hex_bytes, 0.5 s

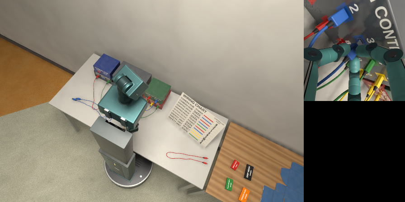R -122 1526 921, 34 64 69, 92 -37 -10, 13, tips 0 -16 152, 10 6 150, -14 8 152. Base. Camera 2449, 7 88 47, 100 -8 0

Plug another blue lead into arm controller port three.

816811825800800800FFF800800800800800800800800800800800800
